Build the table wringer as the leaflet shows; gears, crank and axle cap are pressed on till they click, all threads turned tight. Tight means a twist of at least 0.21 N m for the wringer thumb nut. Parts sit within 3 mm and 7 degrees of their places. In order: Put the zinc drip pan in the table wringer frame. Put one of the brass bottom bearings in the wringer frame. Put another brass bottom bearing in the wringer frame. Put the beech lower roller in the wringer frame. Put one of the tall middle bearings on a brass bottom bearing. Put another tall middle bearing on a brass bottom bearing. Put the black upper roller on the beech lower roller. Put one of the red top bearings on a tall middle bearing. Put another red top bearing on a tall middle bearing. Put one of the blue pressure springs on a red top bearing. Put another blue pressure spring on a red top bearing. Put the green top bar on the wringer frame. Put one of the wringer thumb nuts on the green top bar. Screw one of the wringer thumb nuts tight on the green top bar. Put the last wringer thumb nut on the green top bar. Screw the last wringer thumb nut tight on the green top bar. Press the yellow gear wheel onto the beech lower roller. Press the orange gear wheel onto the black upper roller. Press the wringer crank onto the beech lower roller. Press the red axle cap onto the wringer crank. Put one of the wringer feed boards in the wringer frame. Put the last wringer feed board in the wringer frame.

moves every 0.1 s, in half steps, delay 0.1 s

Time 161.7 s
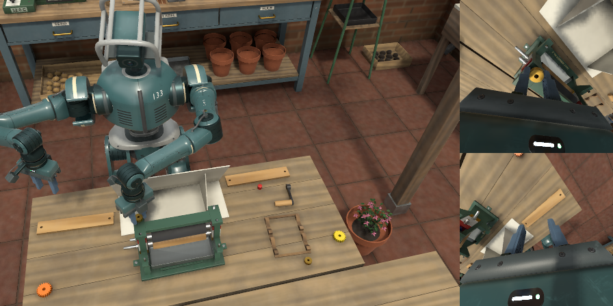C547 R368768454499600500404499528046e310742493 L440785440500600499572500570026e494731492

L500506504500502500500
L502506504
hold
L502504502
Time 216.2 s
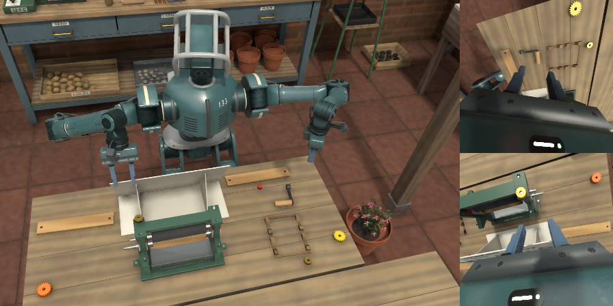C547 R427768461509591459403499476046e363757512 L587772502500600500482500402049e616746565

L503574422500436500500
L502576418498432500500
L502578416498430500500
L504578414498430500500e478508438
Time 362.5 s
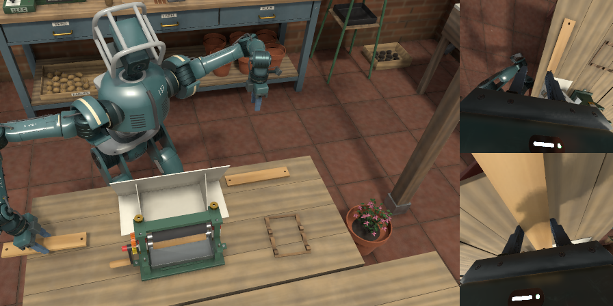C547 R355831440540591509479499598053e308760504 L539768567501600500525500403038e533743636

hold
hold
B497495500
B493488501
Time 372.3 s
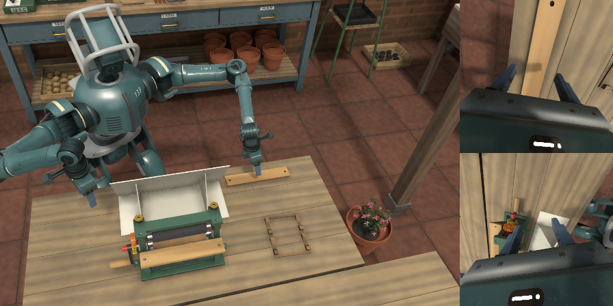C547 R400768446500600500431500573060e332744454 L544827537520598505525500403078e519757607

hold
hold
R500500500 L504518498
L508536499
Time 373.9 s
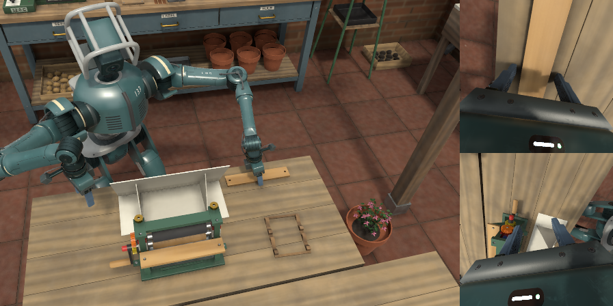C547 R399768446499600500431499572060e331744454 L547843537521598504524499403074e520763603

L500500500500500500460
L500500500500500500460
L500500500500500500490
L500500500500500500490
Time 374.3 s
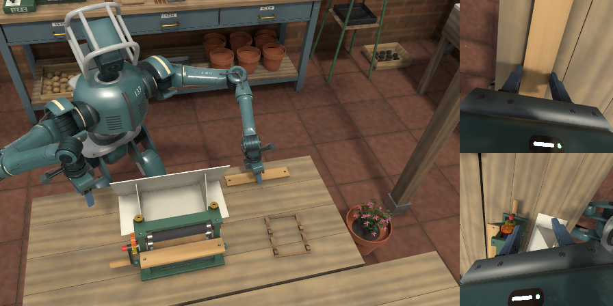C547 R399768446499600500431499572060e331744454 L547842537521598505524499403053e520763603

L500500500500500500490
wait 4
L500478500
L500450500
L500414498
L500392498
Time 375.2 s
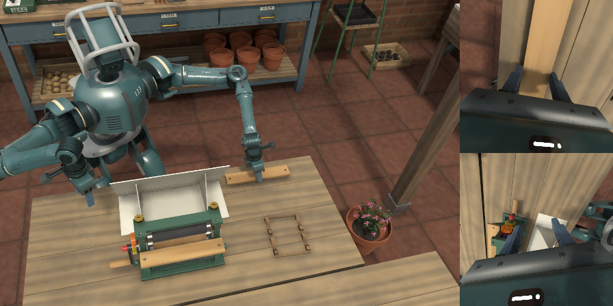C547 R399768446499600500431499572060e331744454 L547838537521598504524499403053e520761604

L500376498498500500500
L500370500
L500368500e491446507
L500368500
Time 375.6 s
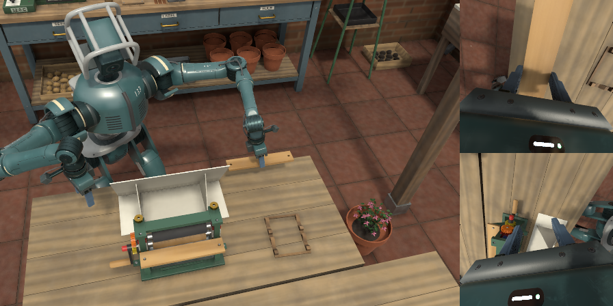C547 R399768446499600500431499572060e331744454 L547813537521598503524498403053e519752608

L498368498
L496370496
L485372487500500500500
L471380471
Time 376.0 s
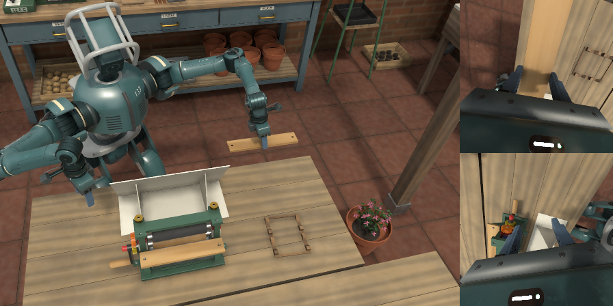C547 R399768446499600500431499572060e331744454 L547785537521598503524498403053e517742607

L447406449498500498500
L424434429
L411466417498500500500e478464434
L406486413496500500500
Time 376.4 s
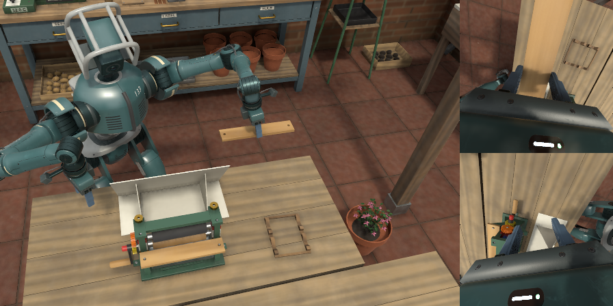C547 R399768447499600500431499572060e331744454 L536765527522598502524497403053e513733597

L404498410
L402500408496500500500
L402500408
L402500410496500500500
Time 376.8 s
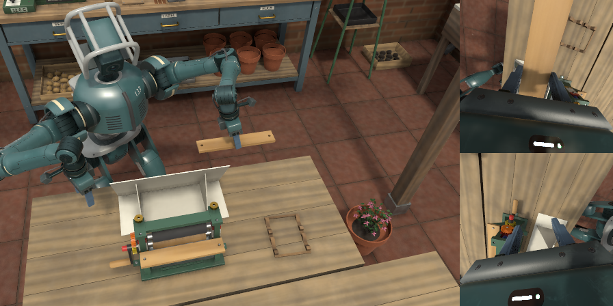C547 R399768446499600500431499572060e331744454 L516763509522598501524495403053e508728581

L404500410
L404500410496502500500e438490414
L404500410e430492415
L404500410496500500500e422500414
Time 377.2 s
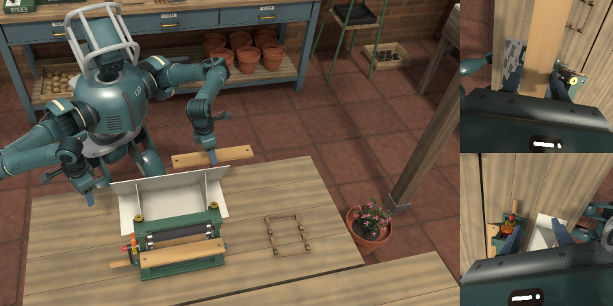C547 R399768446499600500431499572060e331744454 L496763489522597499524493403053e497726562

L404506410496500500500e414508415
L408520415
L421550426496500498500
L439584442
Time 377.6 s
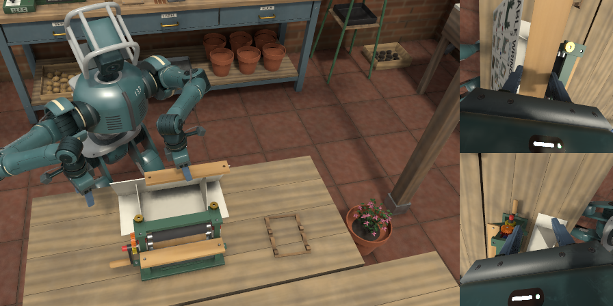C547 R399768446499600500431499572060e331744454 L475765471523597497524492403053e479727544

L467612467496500500500
L487624485
L499620494
L503608490
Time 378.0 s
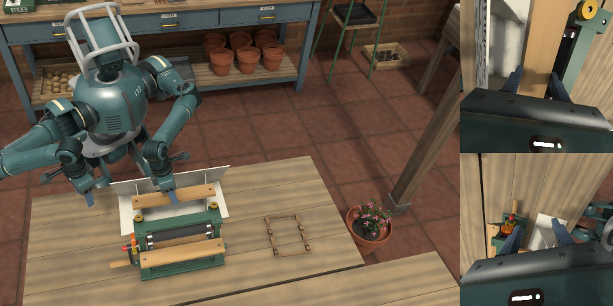C547 R399768446499600500431499572060e331744454 L467787462523597495524489404053e475738537

L506576480
L506546474
L504518482
hold
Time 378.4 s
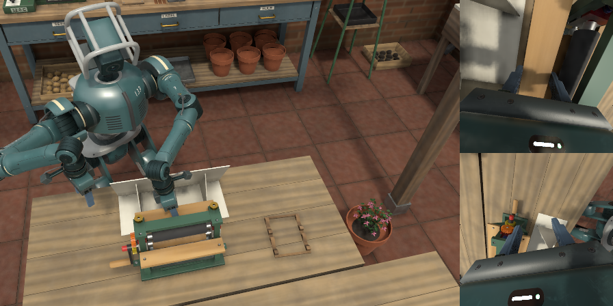C547 R399768446499600500431499572060e331744454 L468804459523597495524489404053e474747534

hold
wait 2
L500500500
L502504500
L502508498498500500500
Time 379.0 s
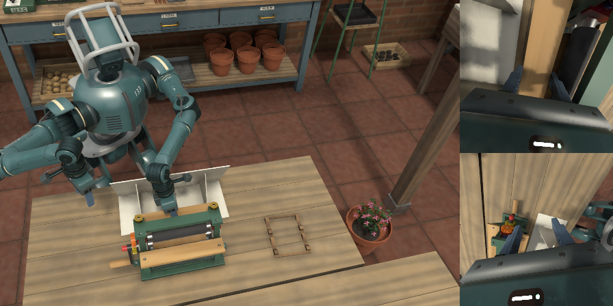C547 R399768446499600500431499572060e331744454 L468804458523597495524489404053e473748534

L502512498
L500512500
L500510500
L500510500
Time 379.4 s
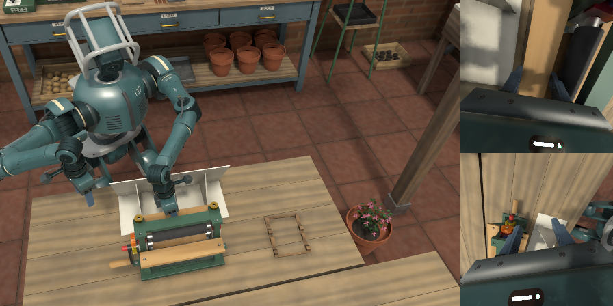C547 R399768446499600500431499572060e331744454 L468807458523597494524488404053e474749534

L500512500
L500514500
L500512500
L500512500
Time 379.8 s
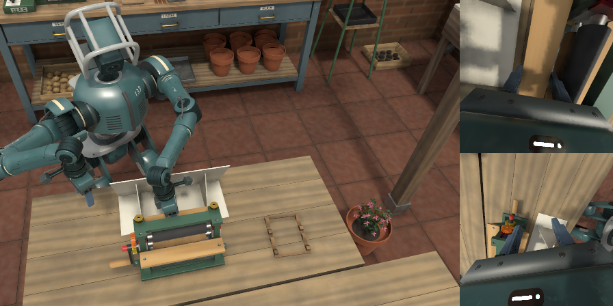C547 R399768446499600500431499572060e331744454 L468809458523597494524489404053e474750533

L500512500
L500500500
hold
hold
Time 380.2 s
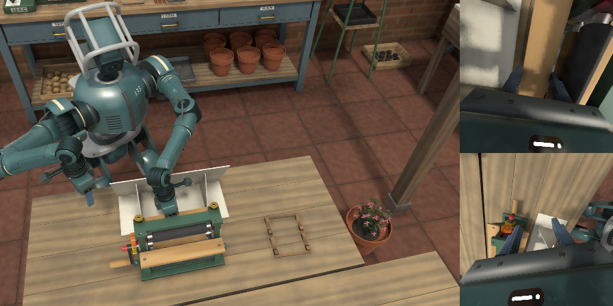C547 R399768447499600500431499572060e331744454 L468810458523597494524488404053e474751533

hold
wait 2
L500500500500500500510
L500500500500500500507
hold
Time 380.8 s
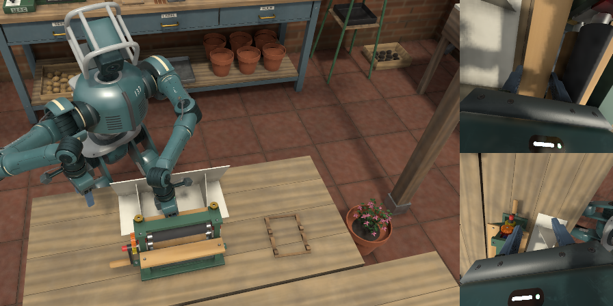C547 R399768446499600500431499572060e331744454 L468810458523597494524488404056e474751533

hold
hold
L496484500
L492462501
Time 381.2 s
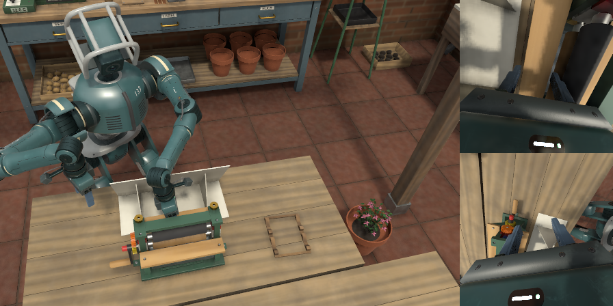C547 R399768446499600500431499572060e331744454 L468810458523597494524488404060e474751533

L486432503
L484406504500498502500
L486386503497496506500
L492376501497494508500
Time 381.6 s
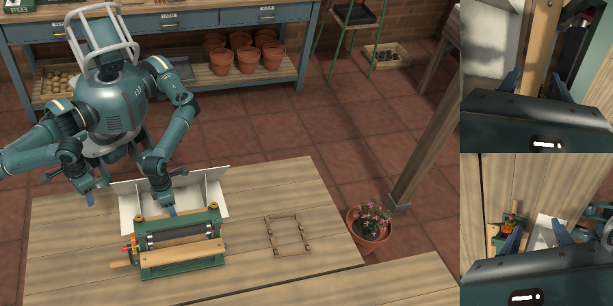C547 R399768446499600500431499572060e331744454 L465794458522597494525488404060e472744534

L503376512497494510500
L511382529497492512500
L529412555495488514500
L541450580494486516500
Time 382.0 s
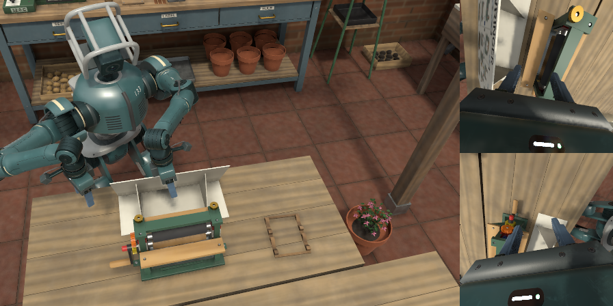C547 R399768446499600500431499572060e331744454 L466769463515598492531488406060e471733538

L551480599494486518500
L556496610496488520500
L555504614496488520500
L555508614496486520500
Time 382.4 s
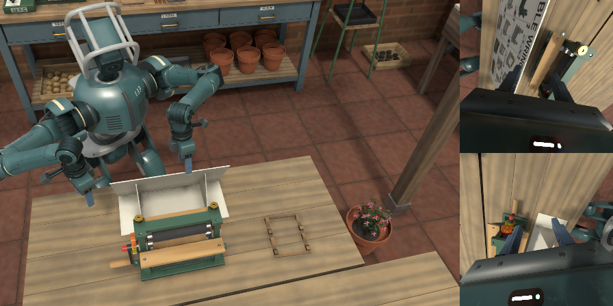C547 R399768446499600500431499572060e331744454 L477764483504599489541488410060e494728556

L557508614494486518500e577520624
L557510614494486518500e564524629
L555508614496486520500e552532630
L555508614496486520500e538538626
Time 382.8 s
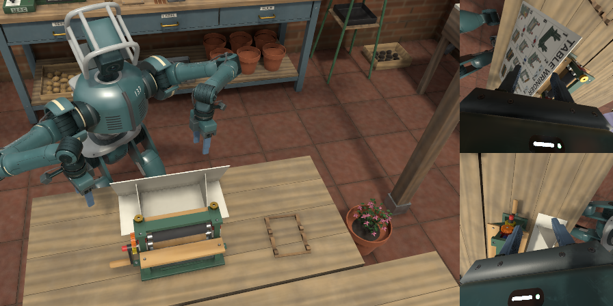C547 R399768446499600500431499572060e331744454 L489765507493598483551489415060e510733582

L557508614496486518500e526542627
L557506614496486518500e514546626
L558506612496486518500e500542623
L558506612494488520500
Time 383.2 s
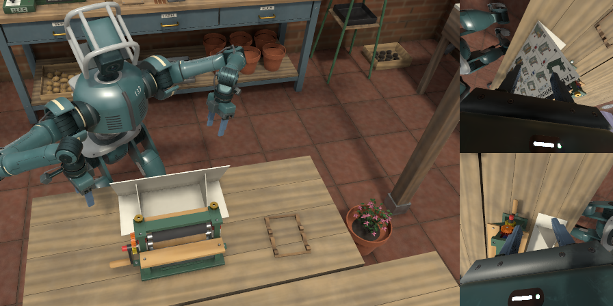C547 R399768446499600500431499572060e331744454 L500766531482596478561493421060e516741609

L554504608494488518500
L551504601496488516500
L542504582497490514500
L533502559499494510500
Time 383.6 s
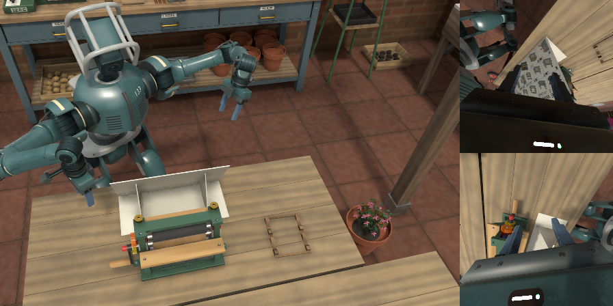C547 R399768447499600500431499572060e331744454 L512767553472592472568498427060e513750632

L519502534499496506500
L507502513
hold
hold
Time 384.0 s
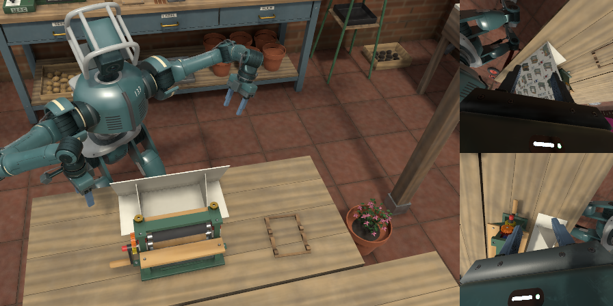C547 R399768446499600500431499572060e331744454 L515768559469590470570500428060e511753638

hold
hold
hold
hold
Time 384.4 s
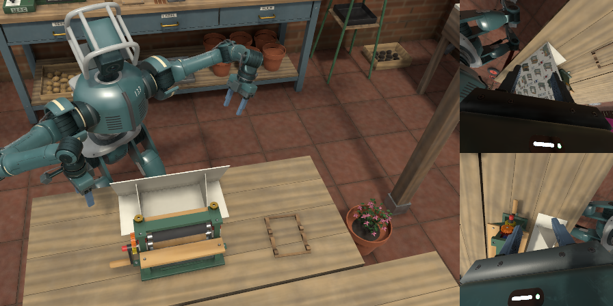C547 R399768446499600500431499572060e331744454 L515768559469590470570500428060e511753638

hold
hold
hold
hold
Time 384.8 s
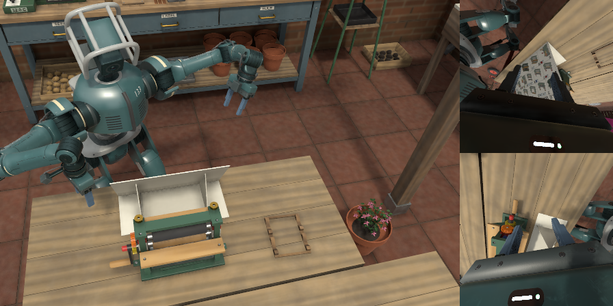C547 R399768446499600500431499572060e331744454 L515768559469590470570500428060e511753638

done
